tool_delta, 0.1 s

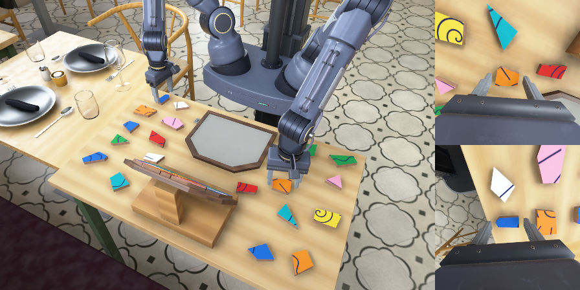R -214 752 996, 0 100 0, -56 0 -83, 70. L 190 751 567, 0 100 0, -99 0 16, 68. Base. Camera 789, 0 72 69, 100 1 0

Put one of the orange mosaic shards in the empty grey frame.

R500500500 L500501504 B500500500
